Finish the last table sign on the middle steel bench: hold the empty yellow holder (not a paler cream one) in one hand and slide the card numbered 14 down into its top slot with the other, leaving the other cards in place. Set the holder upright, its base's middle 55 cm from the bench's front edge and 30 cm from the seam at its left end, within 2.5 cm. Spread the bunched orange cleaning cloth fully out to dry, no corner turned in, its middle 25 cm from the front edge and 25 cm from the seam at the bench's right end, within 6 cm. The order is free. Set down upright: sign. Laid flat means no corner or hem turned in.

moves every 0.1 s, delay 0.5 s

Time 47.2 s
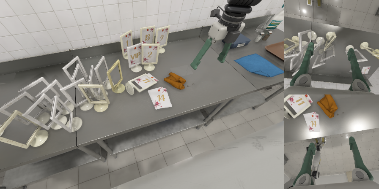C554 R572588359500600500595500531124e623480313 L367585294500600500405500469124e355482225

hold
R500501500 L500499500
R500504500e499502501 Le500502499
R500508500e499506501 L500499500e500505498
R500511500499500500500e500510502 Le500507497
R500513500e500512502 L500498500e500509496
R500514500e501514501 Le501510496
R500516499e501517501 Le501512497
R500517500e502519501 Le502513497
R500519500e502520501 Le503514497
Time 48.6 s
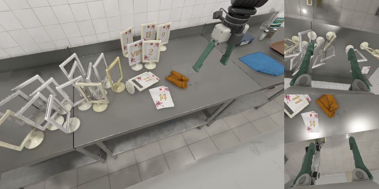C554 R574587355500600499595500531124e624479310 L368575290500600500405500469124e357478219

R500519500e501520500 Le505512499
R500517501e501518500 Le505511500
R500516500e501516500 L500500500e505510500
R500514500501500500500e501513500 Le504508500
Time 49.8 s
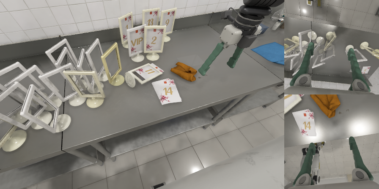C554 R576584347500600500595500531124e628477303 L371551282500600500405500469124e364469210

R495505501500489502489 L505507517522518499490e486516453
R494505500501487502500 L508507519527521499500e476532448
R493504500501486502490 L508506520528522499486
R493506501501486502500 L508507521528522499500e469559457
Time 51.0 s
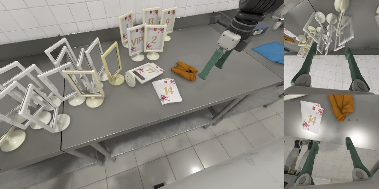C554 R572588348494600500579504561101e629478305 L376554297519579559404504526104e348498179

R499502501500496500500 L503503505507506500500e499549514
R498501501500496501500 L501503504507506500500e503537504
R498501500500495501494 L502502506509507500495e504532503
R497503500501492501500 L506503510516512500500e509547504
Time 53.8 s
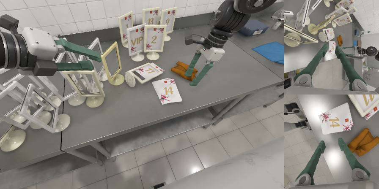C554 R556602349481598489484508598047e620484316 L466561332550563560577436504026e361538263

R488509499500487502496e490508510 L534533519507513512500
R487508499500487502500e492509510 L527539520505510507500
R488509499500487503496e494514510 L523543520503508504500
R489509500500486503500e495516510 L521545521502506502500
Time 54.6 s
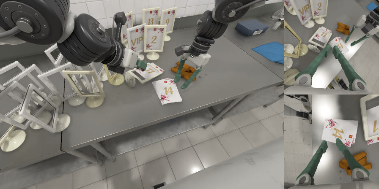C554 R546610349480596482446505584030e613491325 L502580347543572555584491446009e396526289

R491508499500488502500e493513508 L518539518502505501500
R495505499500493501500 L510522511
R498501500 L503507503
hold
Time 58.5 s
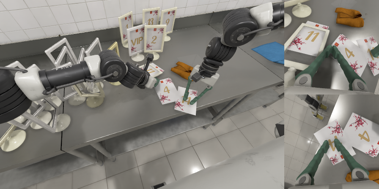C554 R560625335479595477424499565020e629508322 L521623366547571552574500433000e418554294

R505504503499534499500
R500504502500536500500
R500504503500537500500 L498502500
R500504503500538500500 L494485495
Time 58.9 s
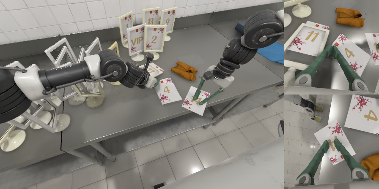C554 R571624335474595483443499582019e644514311 L521623366547571552574500433000e418554294

R500504503500538500500 L490465490500500500510
R500504502500537500500 L486454485500499500507
R500504502500537500500 L484455481500498500509
R500504502500538501500e495498507 L483456480500498500500
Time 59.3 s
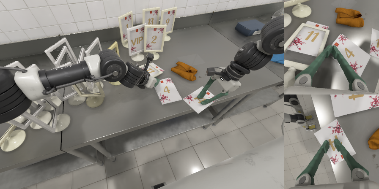C554 R574624336470595494479500598019e653520301 L521623366547571552574500433000e418554294

R500504503500537501500e490494514 L483457480500498500509
R500504502500535500500e485490521 L483459481499497500500
R501504502500533500500e480485525 L483462482499497500500
R501504501500523500500e483488520 L489474488
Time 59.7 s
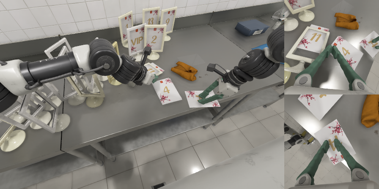C554 R574624337471595511534500594019e656523296 L518613363547571552575500433000e411547294

R501504500500510500500 L495490495
L500498500
hold
hold
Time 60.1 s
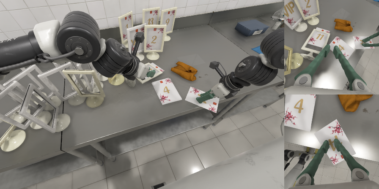C554 R574625338481595524578500563019e653520301 L511594354545571554577500436013e403536292

hold
hold
hold
L501501501
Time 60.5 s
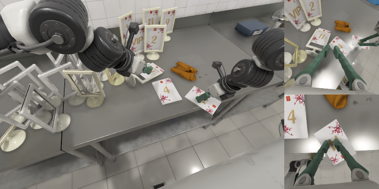C554 R574625339488595529592500540019e649517306 L507585350544571555578500438013e401531292

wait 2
R505489497501496502503 L489483493501498500506
R509476494503492504506 L479468486501497500511
R510479492504490505500 L476468485501497500500e480476490
R509491491504489505500 L478479488500496500500e482481491
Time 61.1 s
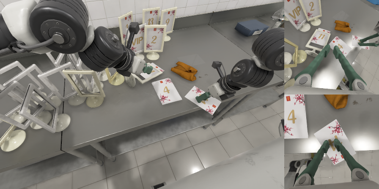C554 R574625339488595529592500540019e649517306 L507585350544571555578500437013e401531292

R508498492504488504500 L477485494500496500500
R509499494505488504500 L476486497500496499506
R511499491505487505500e511551445 L471489496500496499500
R513497489506486506500e506541443 L468488495501496500500
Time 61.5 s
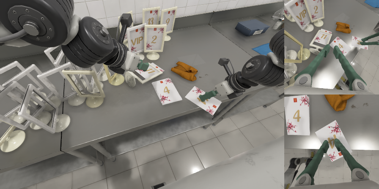C554 R576618337481593530588502547025e656522296 L501577346543570557580500440018e397527290

R515496488506485506505e502535444 L463489496501495500505
R516495488507482507500e497532445 L456489498501493500500
R516496486508480508508e495522449 L451491499501492499505
R517496485508479509500e497506457 L449490499501492499500
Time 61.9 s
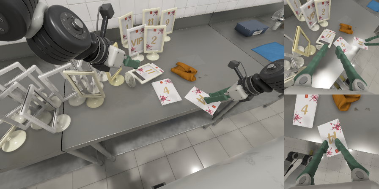C554 R580618333469590532578505562025e666543274 L491571343540570560583500445030e389521285

R514496488507483507500e499497473 L459493498501494500500
R508498494503491503500e503487489 L479496500500497500500
Re505482498
Re505481501
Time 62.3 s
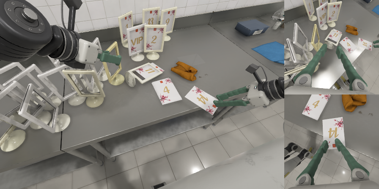C554 R587615328452582530559505580029e667559249 L473565342535568564588500452037e378519277

R500501500500500500500e504483501 L501501500
Re503485499
Re503484500
Re503484501
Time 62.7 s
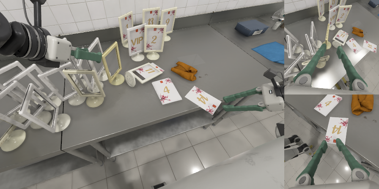C554 R592613324440576526542503591033e666558237 L459562341531567567591500458040e367519268

Re503484502
Re503482502
Re502484501
Re502486501
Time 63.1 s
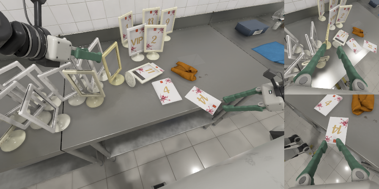C554 R592614324440576525542503591033e668551237 L459563341531567567591500459040e367519268

Re501484502
Re502485502
R501499499500499502503 L497502503500499500504
R506499493502495509500 L489512510501498500500
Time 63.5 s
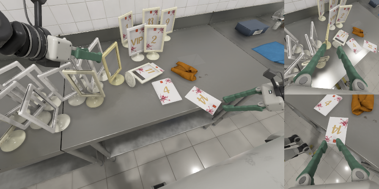C554 R592614324440576525542503591033e669543237 L460563341531567567591500459040e367518268

R510499488501495515500 L487520516501497500500
R506501489497503518500 L495526520
R499503493493511518500 L504525519
R497505496492514518500 L504516511
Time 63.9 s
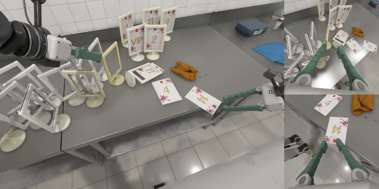C554 R592614324440576525542503591033e670537238 L460563341531567567591500459040e367518268

R497504496492514518500
R497503495491514518500 L500500499
R497503495491514517500
R497504496491514517500e489521476
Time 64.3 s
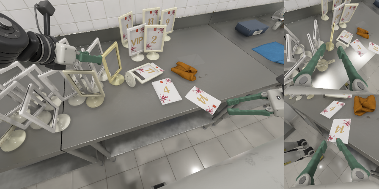C554 R594614320425561524540514590036e669538232 L456572349529567568592500461044e367525269

R497505496491514517500e487522475
R498504496491514517500e483526472
R498504496492515517500e480528471
R498504496492515518500e478526471
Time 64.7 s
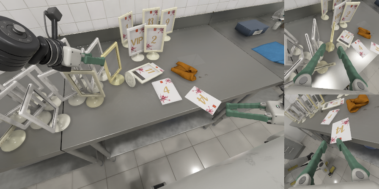C554 R593615318417545533550535579036e666546222 L457574350529567569592500461044e368528270

R498504496491514518500e476525472
R498504496491514517500
R498504496491514517500
R499505496491514517500 L500500500
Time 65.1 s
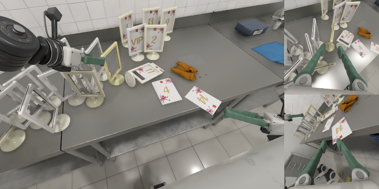C554 R592617316416527548553561559036e660557211 L457574350529567569592500461044e368529270

R499505496491514517500
R499505496491514517500
R499505496492514517500
R499504496492514517500
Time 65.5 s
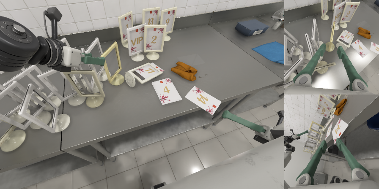C554 R591619314423513563545581539036e650568198 L457574350529567569592500461044e367528270

R499505496491514517500
R499505496491514517500
R500505497492512515500
R499503498496507509500
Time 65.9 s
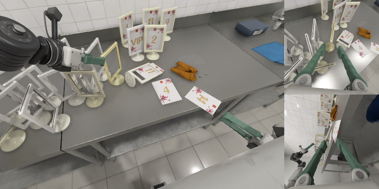C554 R590621313436504577528594519036e635577186 L457574350529567569592500461044e368528270

hold
hold
hold
hold
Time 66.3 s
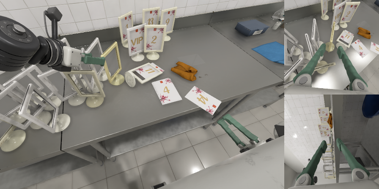C554 R590623311453500588505600503036e617582176 L457574350529567569592500461044e368528270

hold
hold
L499500499
hold
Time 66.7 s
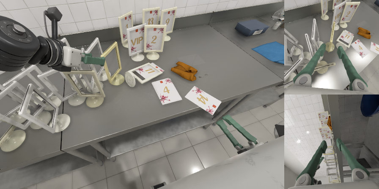C554 R590624311457500590500600500036e611584174 L457574350529567569592500461044e368528270

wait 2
R496505510500500500494 L503508511500501500500e503504503
R491509520500499500490 L506517521
R490508524 L507521523500501500500
R490505522499500500494 L507518520500501500496
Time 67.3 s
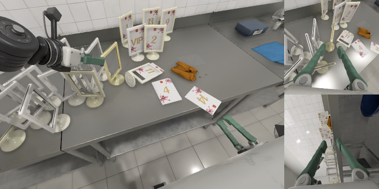C554 R590624311457500590500600501036e611584174 L457574350529567569592500461044e367528270

R490501520 L506516517
R491499517 L506514514
R495500511 L504509509
hold
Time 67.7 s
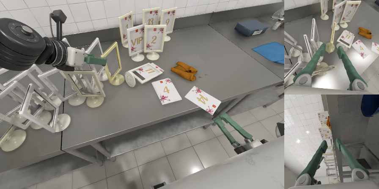C554 R588626315456499590500600501028e612588178 L458578355529567568592500461044e369531272

L500500500
R500500499500500500478 L500499499500500500460
L500500500
hold
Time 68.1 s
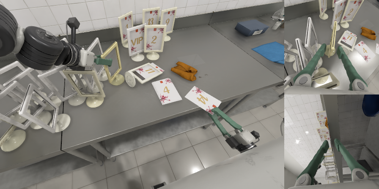C554 R584627324456500590500600500022e612594183 L461585362530567568592500460040e373536275

R500500500
hold
hold
hold
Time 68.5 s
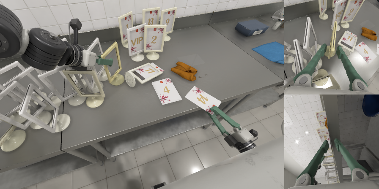C554 R583627325456500590500600500022e612595184 L461586363530567568592500460032e373537275

hold
hold
hold
hold
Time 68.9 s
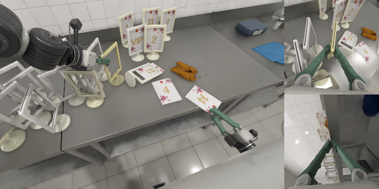C554 R583627325456500590500600500002e612595184 L461586363530567568592500460009e373537275

hold
R502478499 L500479500
R503455499501498499500 L500459500
R497444500504494495500 L500450499500501500500
R491444502508488490500 L503453497500502500500e502467500
R484446506513482486500 L510459492499507502500
R478450509516478483500 L519468485497514504500
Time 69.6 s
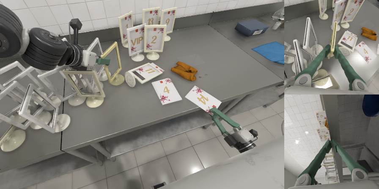C554 R583627325456500590500600500001e612595184 L461586363530567568592500460009e373537275

R477452509517477481500 L527485477495520505500
R477452508516477481500 L533499471495525506500
R477454508515478482500e546483559 L534507470495526506500
R478456508515478483500e540482562 L532509471494525505500
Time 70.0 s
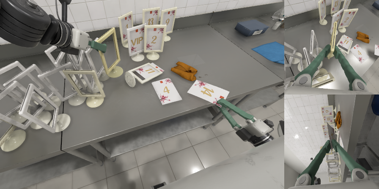C554 R582605325448499585508600506001e622587184 L462567363531567567591500458009e374525276

R481458508515479483500 L528513475494523505500
R481458507515479483500e530472569 L524518481495521505500
R480460507514480484500e520478572 L519523485496518504500
R482462507513481485500e513478572 L514524490497514503500
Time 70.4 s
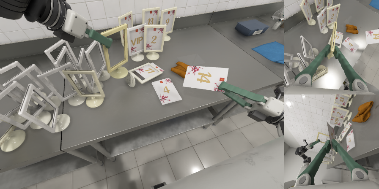C554 R573584329422500563528590534001e646579203 L473559353543574553576503435009e378517277

R484463506513482486500e510467567 L511524493498512502500
R484466507512483486500 L508517495499508501500
R482470507512483486500 L503507497499503501500
R481472508512483486500 L500501499
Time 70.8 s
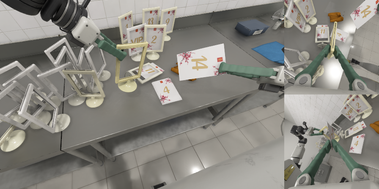C554 R564565332407512536533571563001e662569232 L485565342551581530548502412009e385516282

R479476509512483486500 L499499500500500500500
R477481511512483486500
R475484512511484487500
R475485512511484487500 L500500500
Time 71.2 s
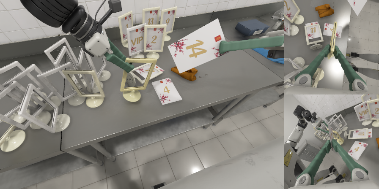C554 R556549334405529513526550583001e667554261 L490574338552583517532500405009e390519285

R475485512512484487500e463443539
R475485513512484487500e457445536
R475486513511484486500
R475486512511485486500
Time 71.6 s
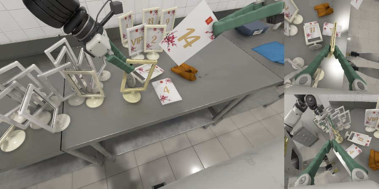C554 R549539338411545498514532594001e662527284 L490574338552584517531500405009e390519286

R475488511511486488500
R474499506509489491500
R475511501506493494500
R478518497503497497500
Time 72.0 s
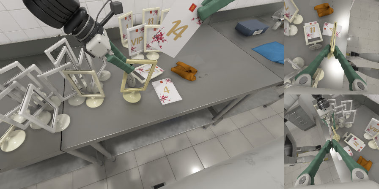C554 R537532344426566485491513599001e647501301 L491575338552584517531500405009e390519286

R482519496
R489512497
R496504498
hold
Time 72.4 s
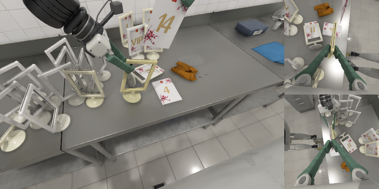C554 R527527349441579482473502596001e626481309 L491575338552584517531500405009e390519286

hold
hold
hold
hold
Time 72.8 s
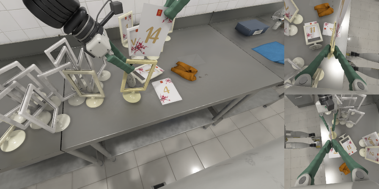C554 R517535347446582482469500595001e621481313 L491575338552584517531500405009e390519285

hold
hold
hold
R497504499499499501500
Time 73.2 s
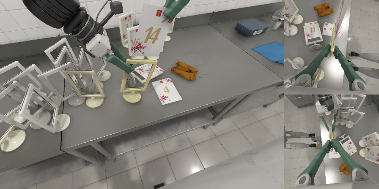C554 R517535347445582483469500595001e621481313 L491575338552584517531500405009e390519285

R493506498499499503500
R494505498
hold
R499503499
R498506499
R498508500
R499508500
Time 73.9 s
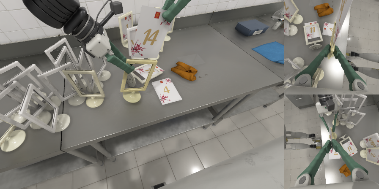C554 R516536347444581481468500595001e622483314 L491575338552584517531500405009e390519286

R499506500
hold
R500500499
hold
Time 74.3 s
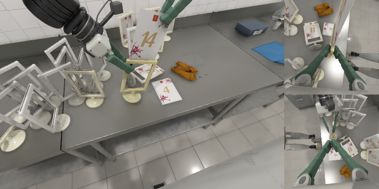C554 R515538346443580481468500595001e622484315 L491575338552584517531500405009e390519286

R500499500
R501495501
R503490501e499498499
R504487501e499497499
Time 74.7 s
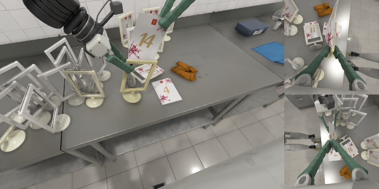C554 R515540346443580481468500595001e622485315 L491575338552584517531500405009e390519285

R503487501
R501492500
hold
R500500500
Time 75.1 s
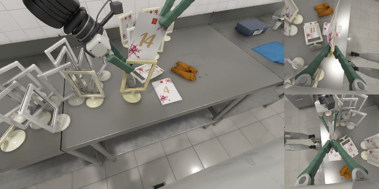C554 R515539346443580481468500595001e622484315 L491575338552584517531500405009e390519285

hold
hold
hold
hold
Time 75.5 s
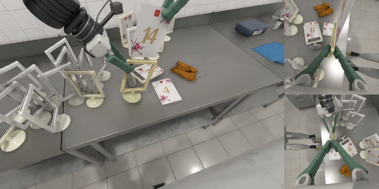C554 R516535347443580481469500595001e622483314 L491575338552584517531500405009e390519286

R501503501499501502500
R502507502498502503500
R503507502498502503500
R502505501499500503500
R501504500
